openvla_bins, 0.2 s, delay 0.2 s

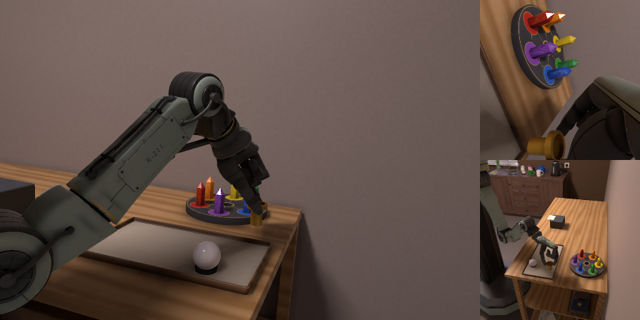R 33 85 702, 48 87 10, 7 -16 99, 20, tips 19 29 148, 20 83 150, 8 54 76, -13 52 67. Base. Camera 1098, 7 -98 -16

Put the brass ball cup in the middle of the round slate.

121 114 154 131 102 125 11 128 128 128 128 128 128 128 128 128 128 128 128 128 128 128
